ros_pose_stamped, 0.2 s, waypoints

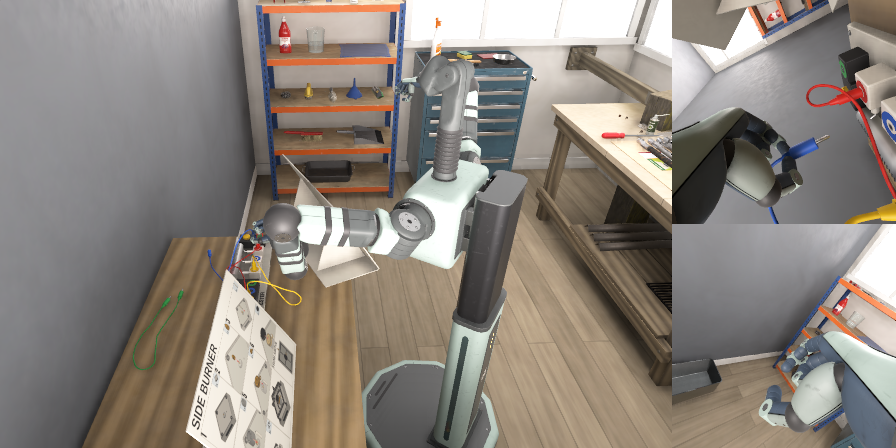R 491 -622 1181, 33 25 -91, 90 -37 22, 11, tips 15 23 91, 15 56 92, 5 37 62, -9 33 55. L 558 244 995, 88 35 -33, -46 82 -36, 0, tips 13 -30 90, 16 -43 91, 6 -38 53, -9 -36 47. Base. Camera -336 1129 1839, 46 -70 -55, -84 -54 -1
right_pose: {position: {x: 0.4915, y: -0.6224, z: 1.1807}, orientation: {x: -0.801, y: -0.561, z: -0.211, w: 0.009}}
right_gripper: {position: 0.0108}
right_thumb: {thumb_x: 0.0147, thumb_y: 0.0230, thumb_z: 0.0909}
right_index: {index_x: 0.0149, index_y: 0.0559, index_z: 0.0917}
right_middle: {middle_x: 0.0055, middle_y: 0.0368, middle_z: 0.0619}
right_ring: {ring_x: -0.0086, ring_y: 0.0335, ring_z: 0.0554}
left_pose: {position: {x: 0.5576, y: 0.2441, z: 0.9949}, orientation: {x: -0.304, y: 0.758, z: -0.004, w: 0.578}}
left_gripper: {position: 0.0000}
left_thumb: {thumb_x: 0.0134, thumb_y: -0.0300, thumb_z: 0.0897}
left_index: {index_x: 0.0159, index_y: -0.0434, index_z: 0.0913}
left_middle: {middle_x: 0.0057, middle_y: -0.0379, middle_z: 0.0529}
left_ring: {ring_x: -0.0087, ring_y: -0.0359, ring_z: 0.0473}
base: {forward: 0.0000, left: 0.0000, turn_left: 0.000}

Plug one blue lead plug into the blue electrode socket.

right_pose: {position: {x: 0.4915, y: -0.6225, z: 1.1806}, orientation: {x: -0.801, y: -0.561, z: -0.210, w: 0.009}}
right_gripper: {position: 0.0107}
right_thumb: {thumb_x: 0.0149, thumb_y: 0.0229, thumb_z: 0.0904}
right_index: {index_x: 0.0149, index_y: 0.0561, index_z: 0.0917}
right_middle: {middle_x: 0.0055, middle_y: 0.0370, middle_z: 0.0620}
right_ring: {ring_x: -0.0086, ring_y: 0.0335, ring_z: 0.0555}
left_pose: {position: {x: 0.5581, y: 0.2456, z: 0.9792}, orientation: {x: -0.225, y: 0.765, z: 0.035, w: 0.603}}
left_gripper: {position: 0.0002}
left_thumb: {thumb_x: 0.0162, thumb_y: -0.0429, thumb_z: 0.0828}
left_index: {index_x: 0.0189, index_y: -0.0314, index_z: 0.0833}
left_middle: {middle_x: 0.0057, middle_y: -0.0379, middle_z: 0.0528}
left_ring: {ring_x: -0.0087, ring_y: -0.0351, ring_z: 0.0475}
base: {forward: 0.0000, left: -0.0001, turn_left: 0.000}
